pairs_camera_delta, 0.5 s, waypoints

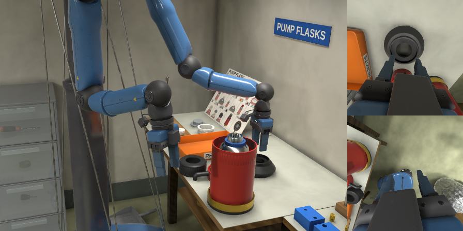R -16 153 1144, 12 97 23, -56 26 -78, 60. L 347 121 1575, -2 94 33, 30 32 -90, 52. Base. Camera 735, 2 -94 -33

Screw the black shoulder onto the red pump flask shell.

R: position x=+0 y=+0 z=+0 | L: position x=+2 y=+6 z=+9 rotation rx=+0.1 ry=-1.8 rz=-0.4 grip=-3 | base forward=+0 left=+0 turn_left=+0.0
